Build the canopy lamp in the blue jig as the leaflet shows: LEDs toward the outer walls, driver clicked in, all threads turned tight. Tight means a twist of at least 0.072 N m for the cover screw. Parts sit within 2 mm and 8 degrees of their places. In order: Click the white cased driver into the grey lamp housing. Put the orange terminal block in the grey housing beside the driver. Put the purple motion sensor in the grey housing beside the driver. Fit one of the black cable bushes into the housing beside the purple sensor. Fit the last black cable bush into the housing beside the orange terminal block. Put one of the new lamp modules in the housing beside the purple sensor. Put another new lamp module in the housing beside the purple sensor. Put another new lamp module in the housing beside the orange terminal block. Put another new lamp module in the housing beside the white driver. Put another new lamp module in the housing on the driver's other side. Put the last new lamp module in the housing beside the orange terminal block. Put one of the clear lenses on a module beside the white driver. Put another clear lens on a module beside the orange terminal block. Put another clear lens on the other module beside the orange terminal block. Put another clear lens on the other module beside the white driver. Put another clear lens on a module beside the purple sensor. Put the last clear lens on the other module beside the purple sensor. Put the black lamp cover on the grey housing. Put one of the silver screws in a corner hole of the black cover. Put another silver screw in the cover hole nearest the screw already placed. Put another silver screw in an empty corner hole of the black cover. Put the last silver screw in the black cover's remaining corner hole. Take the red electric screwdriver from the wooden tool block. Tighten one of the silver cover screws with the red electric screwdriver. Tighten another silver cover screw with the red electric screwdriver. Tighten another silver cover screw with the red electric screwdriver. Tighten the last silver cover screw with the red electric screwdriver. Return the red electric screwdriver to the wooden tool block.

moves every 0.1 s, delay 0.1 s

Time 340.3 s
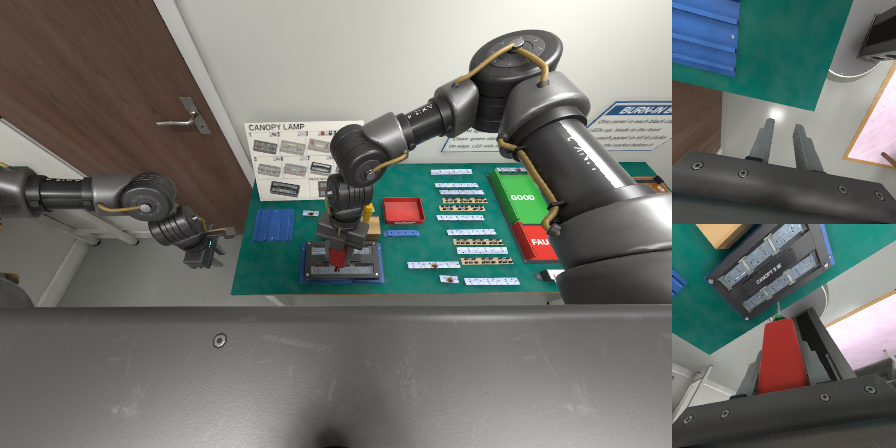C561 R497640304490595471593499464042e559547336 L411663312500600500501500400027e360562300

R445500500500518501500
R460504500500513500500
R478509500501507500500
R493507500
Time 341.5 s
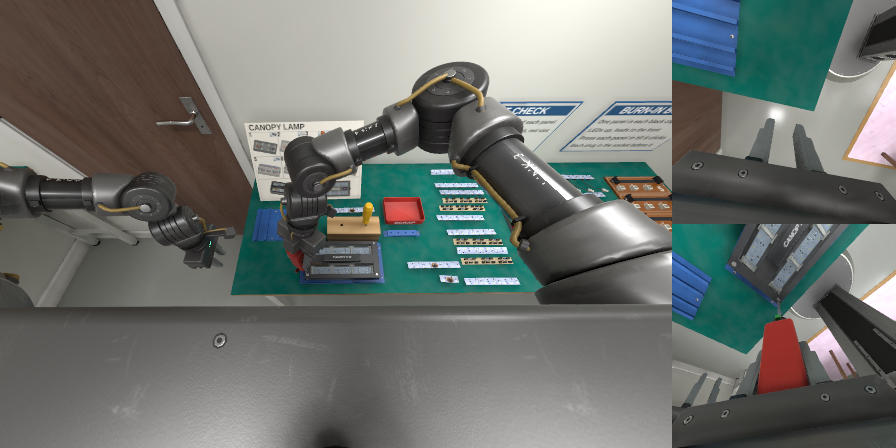C561 R474644304482595475581500442042e542555334 L411663312500600500500500400027e360562300

R500505500e498503499
R500504500e498504499
R501505500e500503500
R501507500e501503500
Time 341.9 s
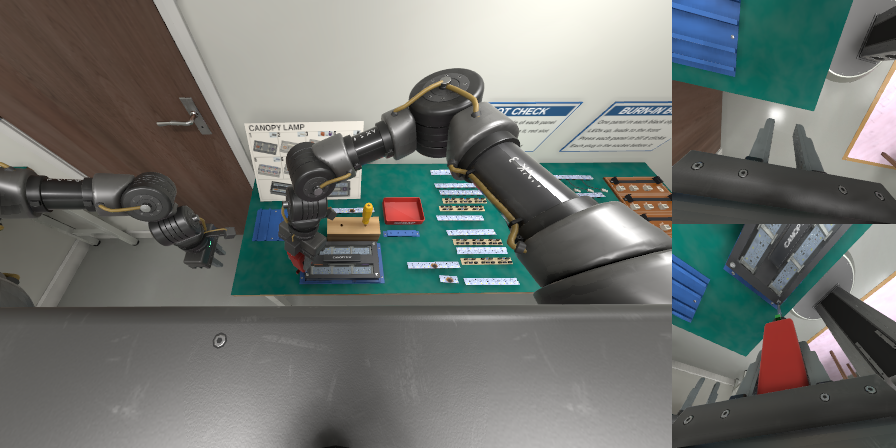C561 R474647304482595475581500442042e542557333 L411663312500600500501500400027e360562300

hold
hold
hold
R501507500
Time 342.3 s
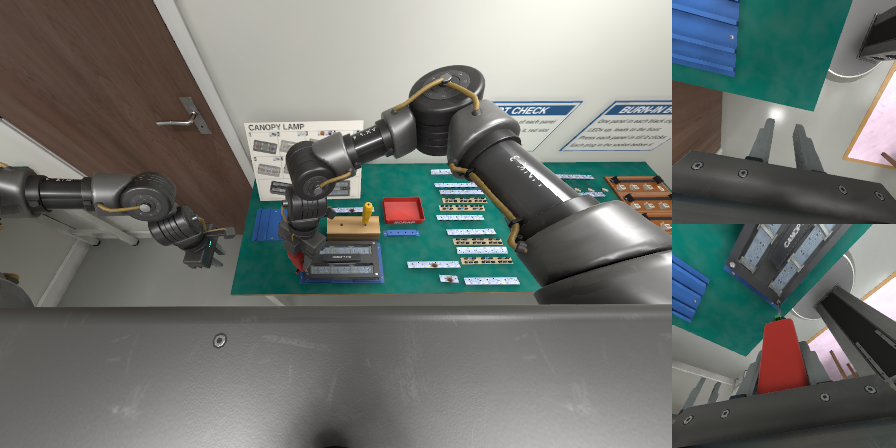C561 R473647305482595475581500442042e541556334 L411663312500600500501500400027e360562300

hold
R501507500
hold
hold
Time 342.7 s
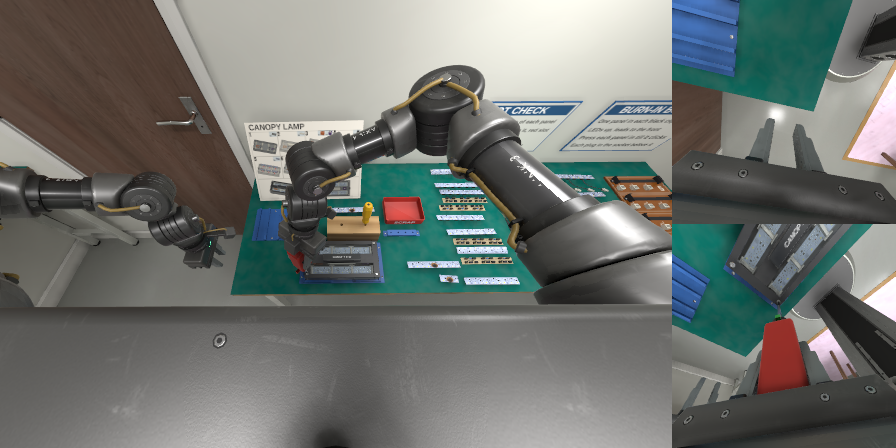C561 R473647305482595475581500442042e541556334 L411662312500600500500500400027e360562300

hold
hold
hold
hold
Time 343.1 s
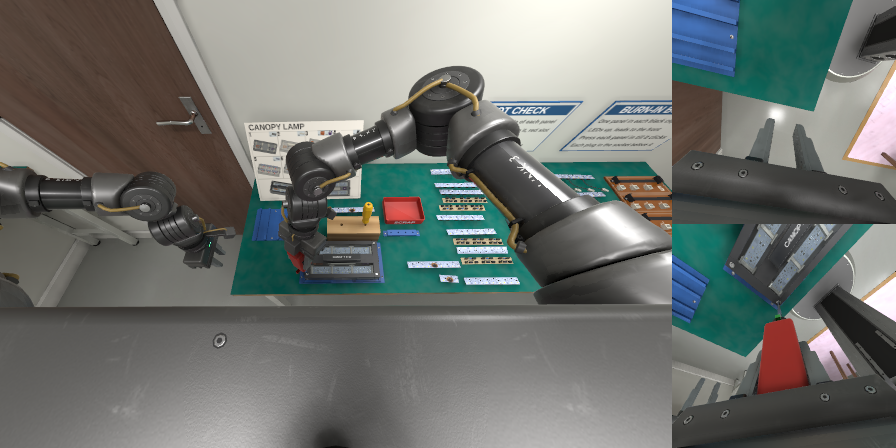C561 R473647304482595475581500442042e541556334 L411662312500600500501500400027e360562300

R501506500
hold
hold
R501506500
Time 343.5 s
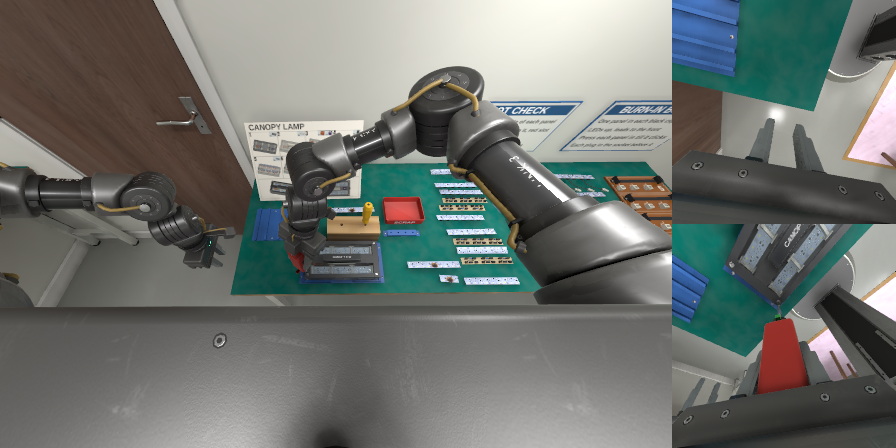C561 R473647304482595475581500442042e541556334 L411662312500600500501500400027e360561300

hold
R501507500
hold
hold
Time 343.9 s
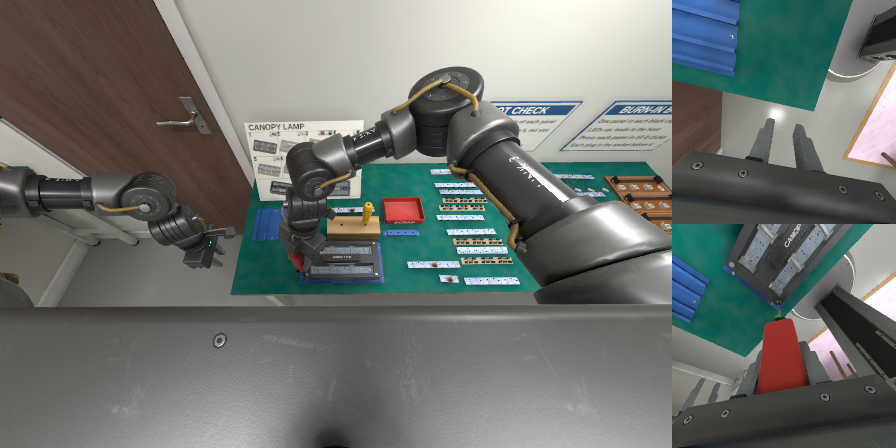C561 R473647304482595475581500442042e541557334 L411662312500600500501500400027e360561300

hold
R501507500
hold
hold
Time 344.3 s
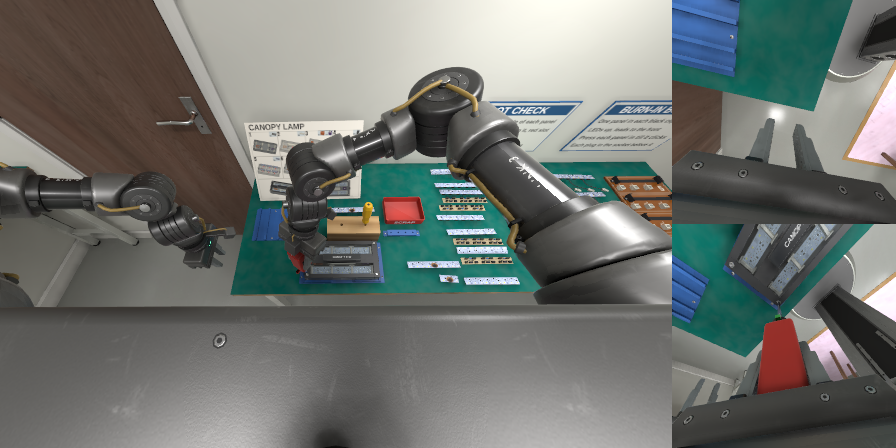C561 R473647304482595475581500442042e541557334 L411662312500600500501500400027e360562300

R501507500
hold
R501507500
hold
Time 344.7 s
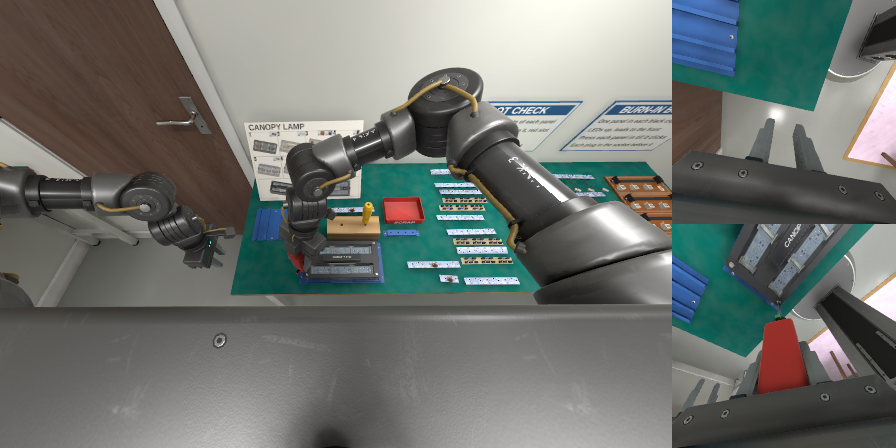C561 R473648304482595475581500442042e541557334 L411662312500600500501500400027e360562300

hold
hold
hold
hold
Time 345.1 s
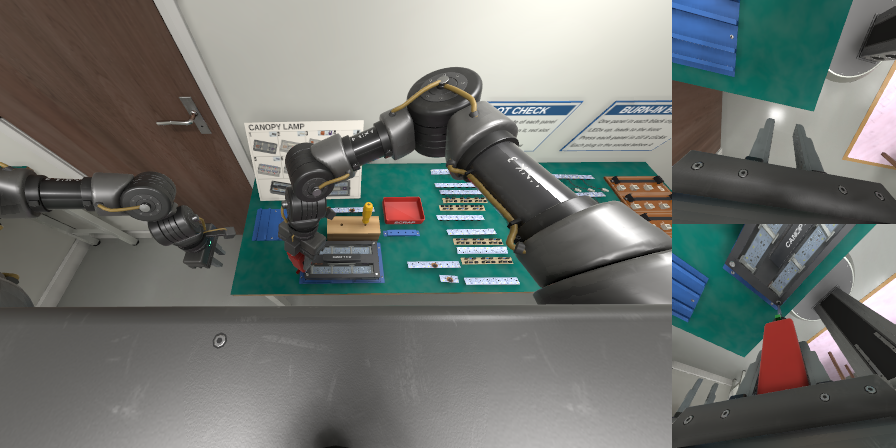C561 R474648304483595475582500443042e541557334 L411662312500600500501500400027e360562300

hold
hold
hold
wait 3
R501504500500499500500
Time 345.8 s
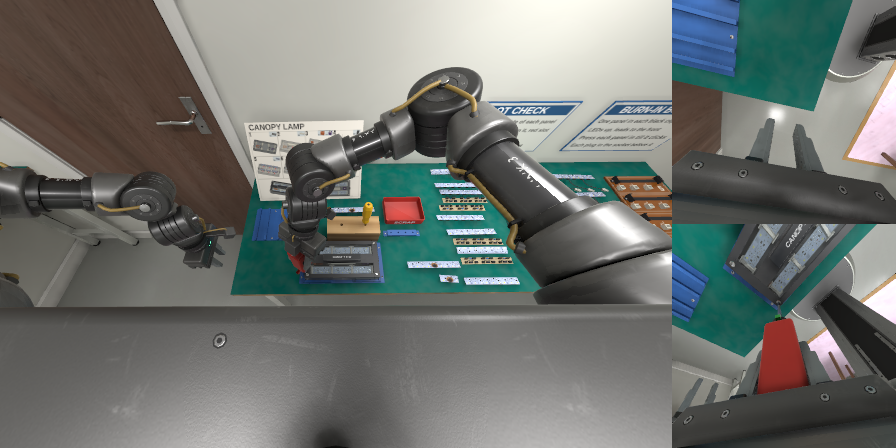C561 R473648304482595475582500443042e541557334 L411662312500600500501500400027e360561300

R501502500500496500500
R501501500500495500500
R501499500500495500500
R501496500
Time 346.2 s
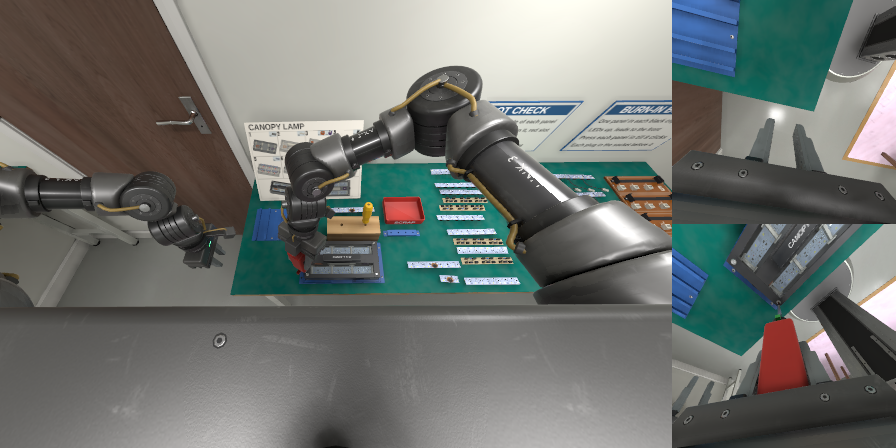C561 R474647304483595474585500447042e540556333 L411662312500600500500500400027e360561300

R501493500
R501489500
R500487502
R500484513500501500500
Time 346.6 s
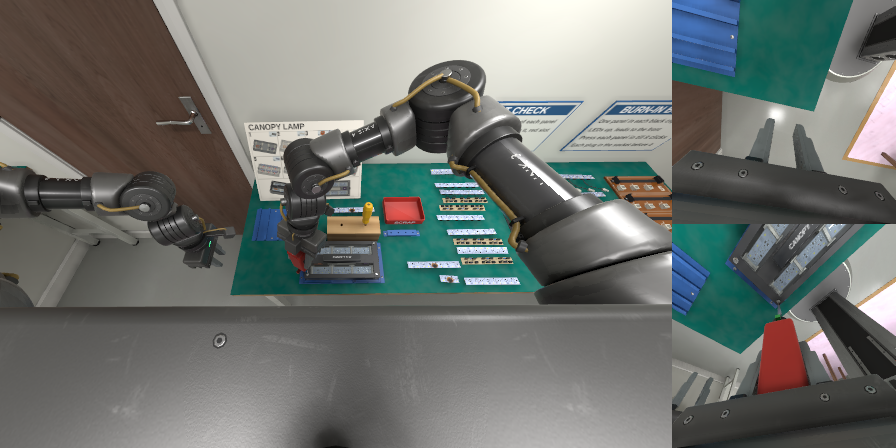C561 R474645304484595474586500449042e541554334 L411662312500600500500500400027e360561300

R499483526500502500500
R499487539500503500500
R499494547500504500500
R499499550500505500500
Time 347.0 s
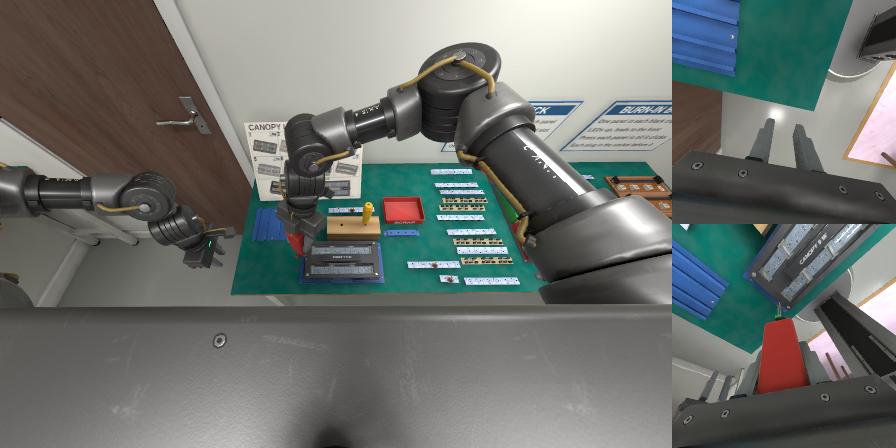C561 R474639316483595474584500446042e542549334 L411662312500600500501500400027e360561300

R499501547500505500500
R499505532
R500508514e494501500
R500506503
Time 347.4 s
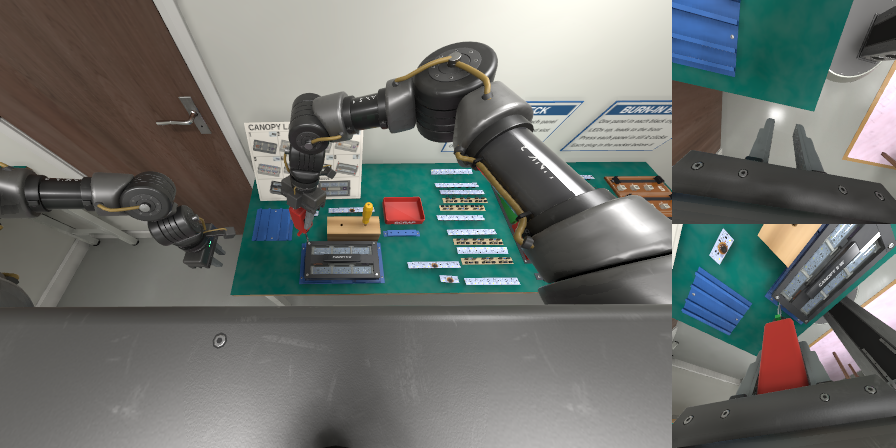C561 R473641332482595474581500442042e541549334 L411662312500600500501500400027e360561300

R500502500
hold
hold
hold
R501504499
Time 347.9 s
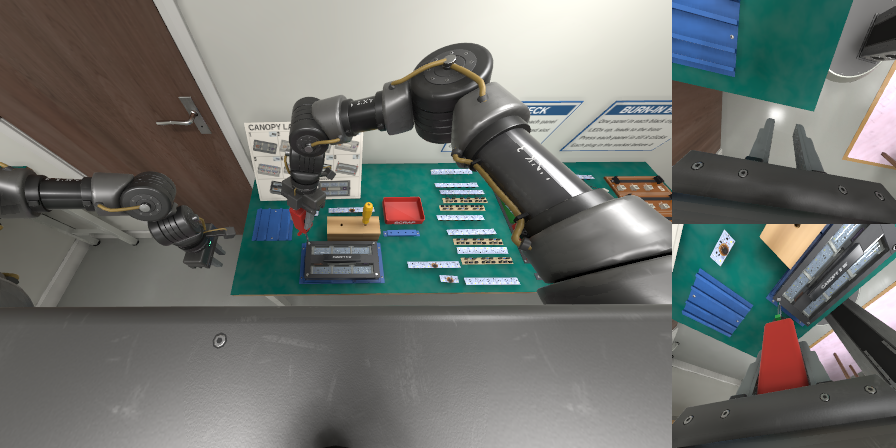C561 R473642332482595475581500442042e540550334 L411663312500600500501500400027e360561300

R502508499
R501509499
R501506500
R500505500
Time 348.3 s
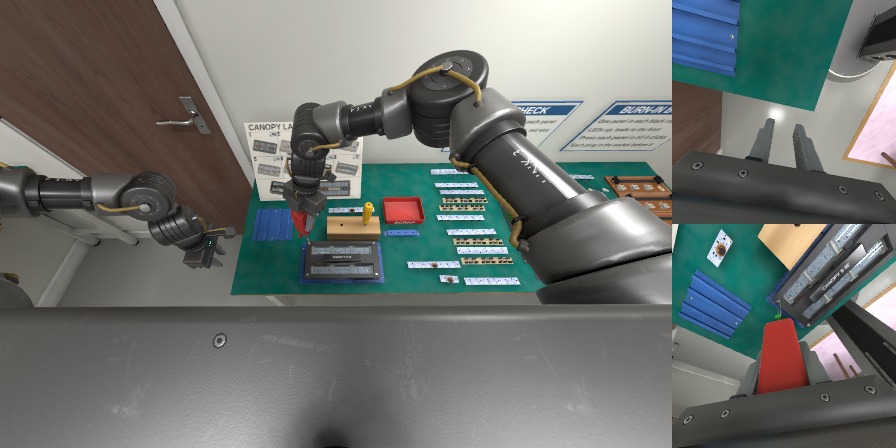C561 R473645332482595475581500442042e540552334 L411663312500600500500500400027e360561300

R500505500
R500505499
R501506499
R501507500
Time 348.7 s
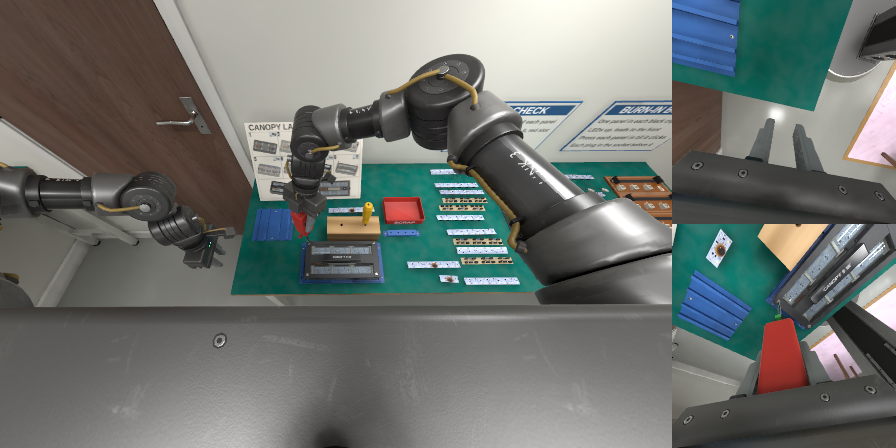C561 R473647332482595475581500442042e540553334 L411663312500600500501500400027e360562300

hold
R500507500
hold
hold
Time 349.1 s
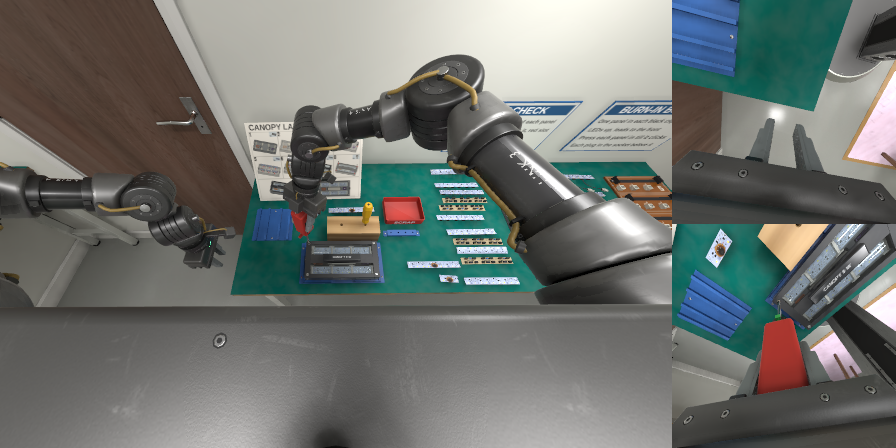C561 R473647333482595475581500442042e539553334 L411663312500600500501500400027e360562300

hold
hold
hold
hold
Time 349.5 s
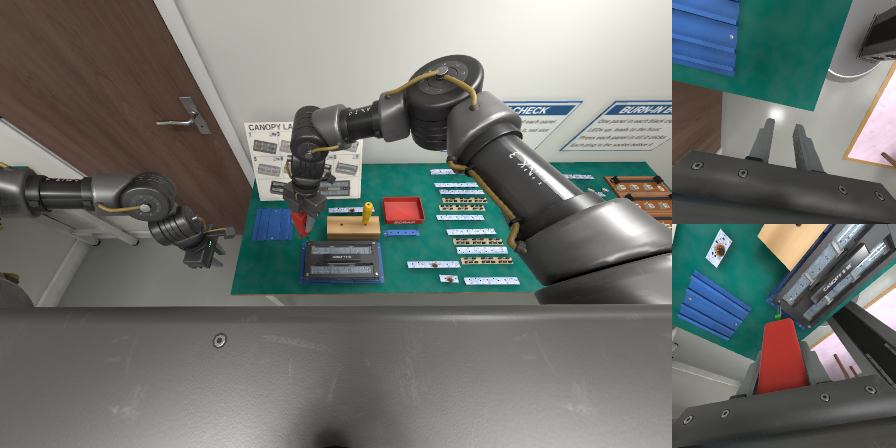C561 R473647333482595475581500442042e539553334 L411662312500600500500500400027e360562300

hold
hold
R501506500
R501507500
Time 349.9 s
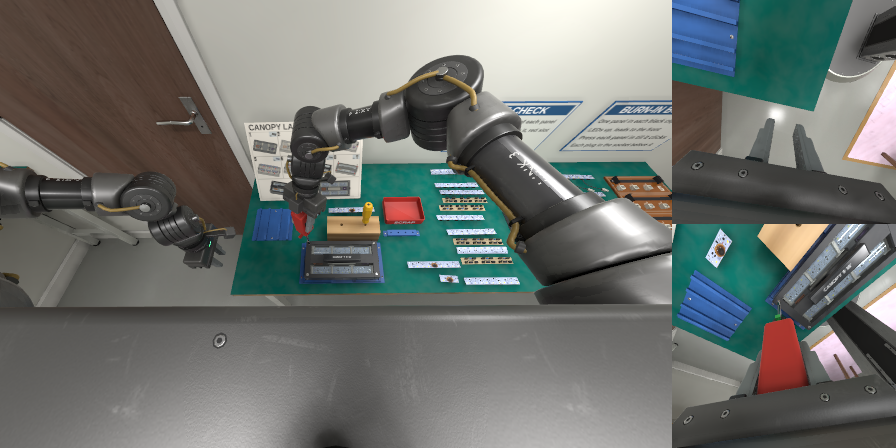C561 R473647333482595475581500442042e539553334 L411662312500600500500500400027e360562300

hold
hold
hold
hold
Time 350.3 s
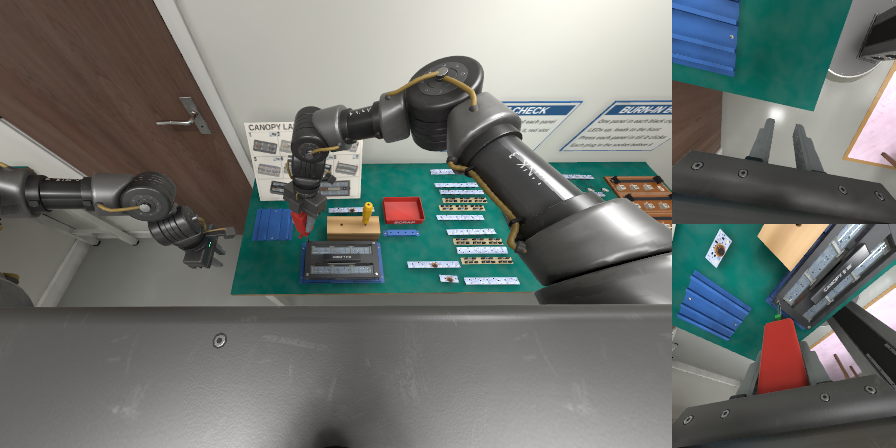C561 R473647333482595475581500442042e540553334 L411662312500600500501500400027e360562300

R500507499
hold
hold
R501507500
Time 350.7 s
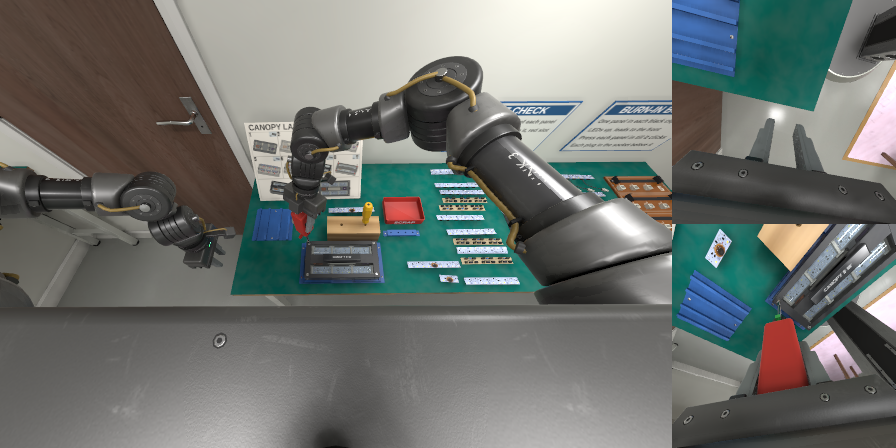C561 R473647333482595475581500442042e539553334 L411662312500600500501500400027e360562300

hold
hold
R500507499
hold
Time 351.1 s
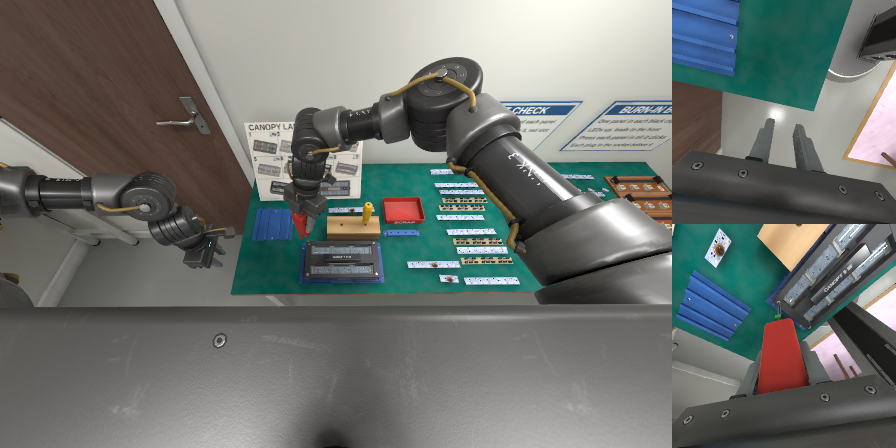C561 R473648333482595475581500442042e540554334 L411662312500600500501500400027e360562300

R500507500
hold
hold
hold
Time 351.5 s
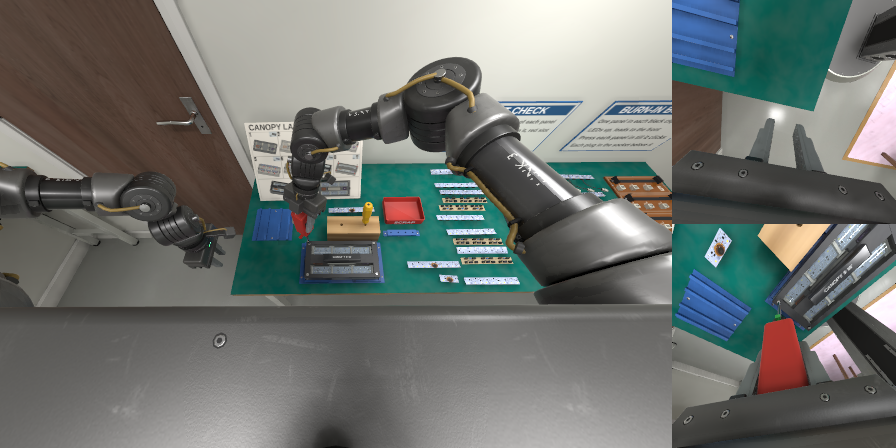C561 R473648333482595475582500443042e539554334 L411662312500600500501500400027e360562300

hold
hold
hold
hold
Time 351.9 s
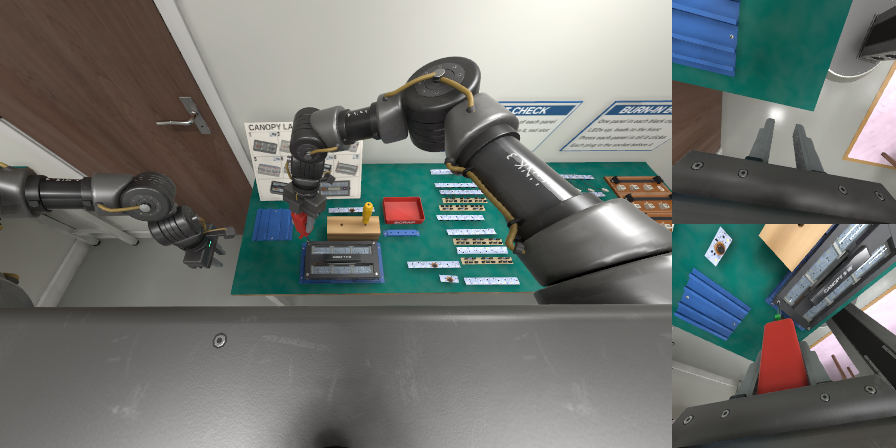C561 R473648333483595474583500444042e539553334 L411662312500600500501500400027e360562300

hold
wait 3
R501504500500500500500
R501502499500497500500
R501500499500495500500
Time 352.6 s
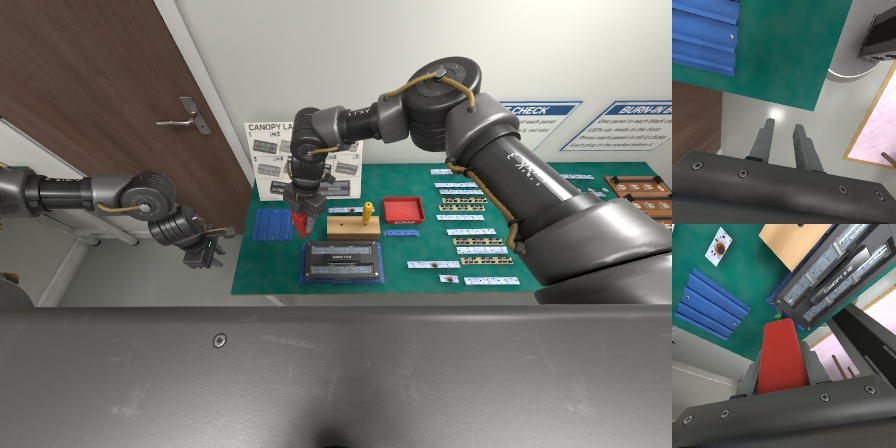C561 R473648332482595474583500444042e539553334 L411662312500600500501500400027e360561300

R501499499500495500500
R500496499
R500493499
R500489500500499500500
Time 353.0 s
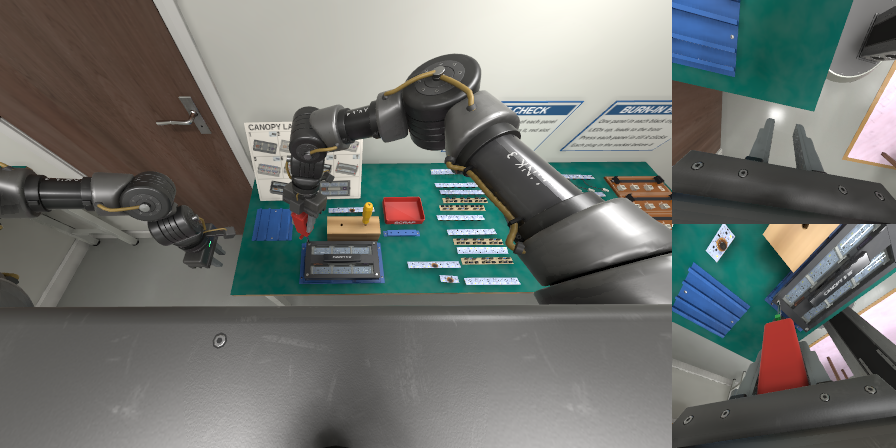C561 R474647332484595473586500448042e538553333 L411662312500600500500500400027e360561300

R501485501
R505475502500498500500
R512469505500495500500
R526475512500487500500
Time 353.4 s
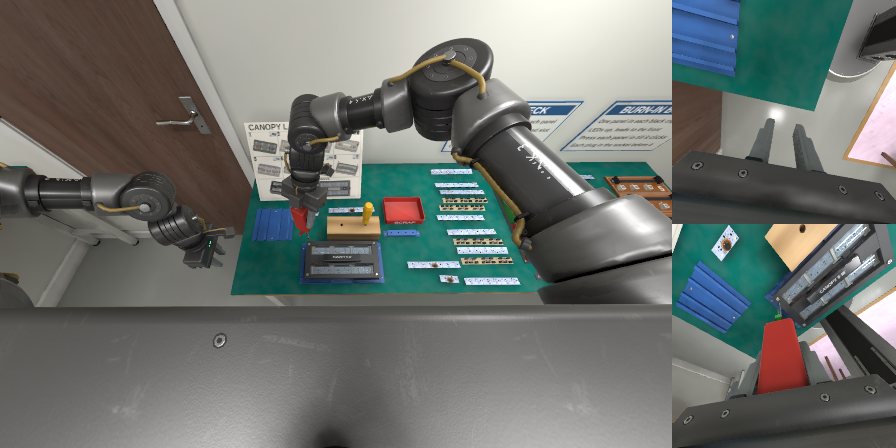C561 R475639332484595473587500450042e540548333 L411663312500600500501500400027e360561300

R538487518500480500500
R545495521500477500500
R546497523500476500500e509482500
R545499523500476499500e507483500
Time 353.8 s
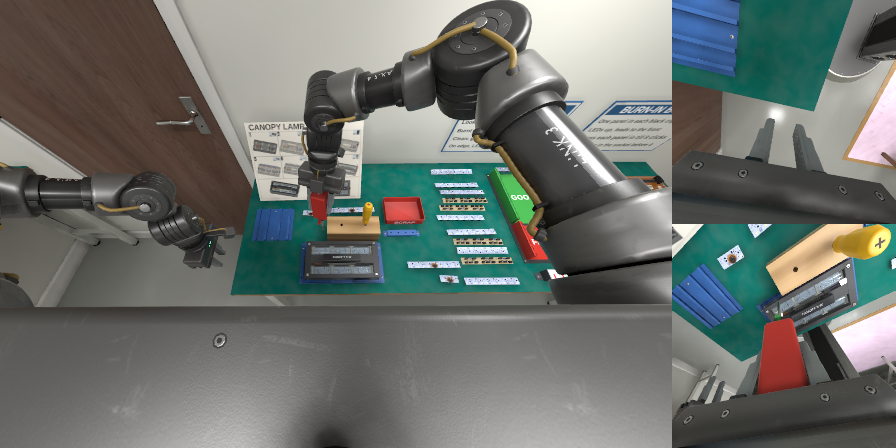C561 R490634340492595470597501476042e545540334 L411662312500600500501500400027e360561300

R541500520501478499500e503488499
R526505512500486499500e501497500
R511507506500495500500e499502500
R503507501500499500500
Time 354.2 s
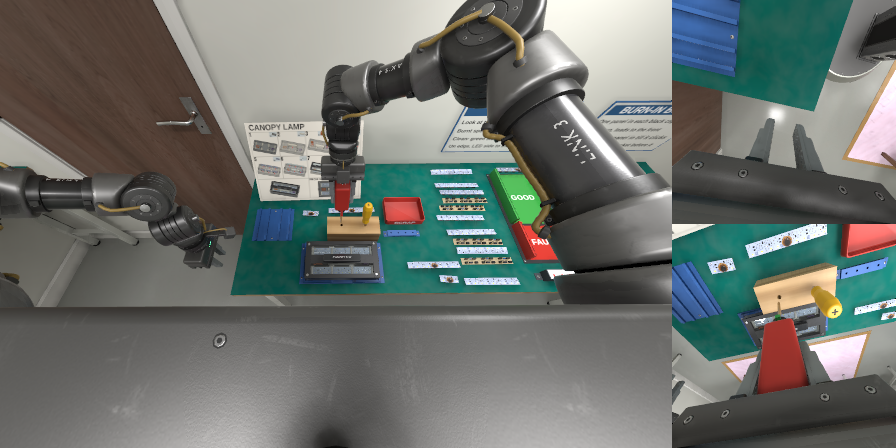C561 R504636347500595469600500501042e547535334 L411663312500600500500500400027e360562300

hold
hold
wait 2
R500504500
R500508501
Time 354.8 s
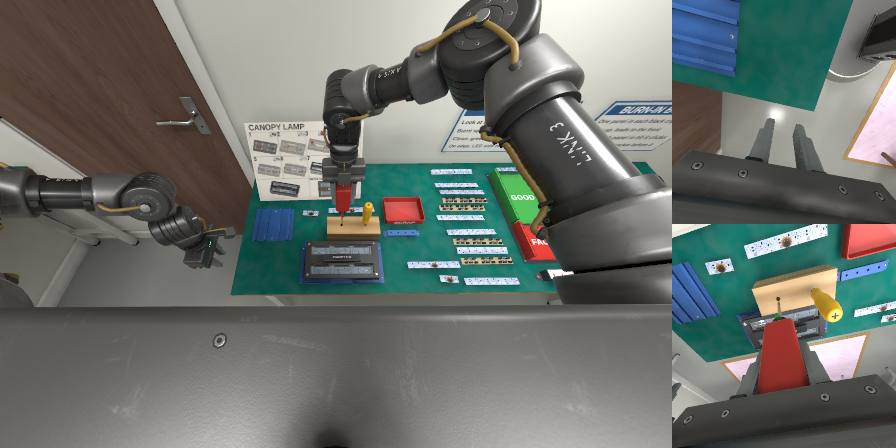C561 R504637347500595469600500501042e547536335 L411663312500600500500500400027e360562300

R500510500
R500510500
R500518500e499519502
R500526500e497526502
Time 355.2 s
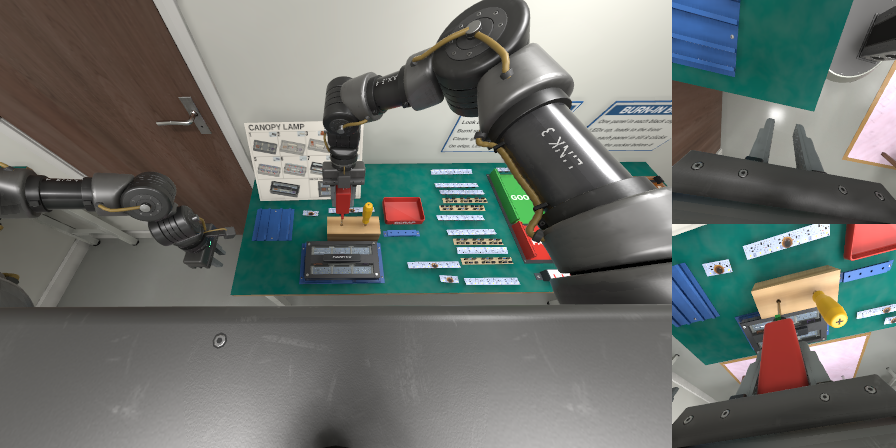C561 R504641347500595469600500501042e546539335 L411663312500600500501500400027e360562300

R500531499e496531501
R500530500e495530499
R500522499e497523499
R500512499
